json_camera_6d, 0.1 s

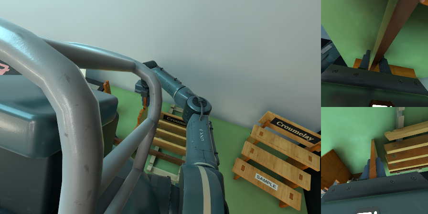R -76 -17 900, -13 72 68, 94 30 -14, 12. L -242 172 900, 35 70 63, 32 -72 62, 24. Base. Camera 859, 9 -62 -78
{"right": {"position": [-0.076, -0.017, 0.900], "rotation": [0.305, -0.623, 0.720, 0.943, 0.303, -0.137], "gripper": 0.012}, "left": {"position": [-0.242, 0.172, 0.900], "rotation": [-0.879, 0.013, 0.477, 0.323, -0.719, 0.616], "gripper": 0.024}, "base": [0.000, 0.000, 0.000]}

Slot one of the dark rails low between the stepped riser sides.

{"right": {"position": [-0.076, -0.017, 0.901], "rotation": [0.305, -0.624, 0.720, 0.943, 0.306, -0.134], "gripper": 0.011}, "left": {"position": [-0.251, 0.155, 0.884], "rotation": [-0.879, 0.013, 0.477, 0.323, -0.718, 0.616], "gripper": 0.024}, "base": [0.000, 0.000, 0.000]}
